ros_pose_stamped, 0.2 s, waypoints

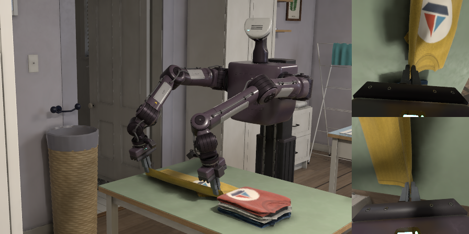R 567 -205 842, -32 0 -95, 95 0 -32, 4. L 568 181 842, -32 0 -95, -95 0 32, 4. Base. Camera 1924 1282 1455, -70 -69 -19, -70 71 1
right_pose: {position: {x: 0.5666, y: -0.2048, z: 0.8419}, orientation: {x: -0.699, y: -0.697, z: 0.114, w: 0.114}}
right_gripper: {position: 0.0043}
left_pose: {position: {x: 0.5679, y: 0.1808, z: 0.8421}, orientation: {x: 0.699, y: -0.697, z: -0.117, w: 0.113}}
left_gripper: {position: 0.0038}
base: {forward: 0.0000, left: 0.0000, turn_left: 0.000}

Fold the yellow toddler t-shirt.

right_pose: {position: {x: 0.5734, y: -0.2049, z: 0.8364}, orientation: {x: -0.698, y: -0.696, z: 0.118, w: 0.117}}
right_gripper: {position: 0.0040}
left_pose: {position: {x: 0.5743, y: 0.1812, z: 0.8361}, orientation: {x: 0.698, y: -0.697, z: -0.117, w: 0.113}}
left_gripper: {position: 0.0041}
base: {forward: -0.0001, left: 0.0001, turn_left: 0.000}
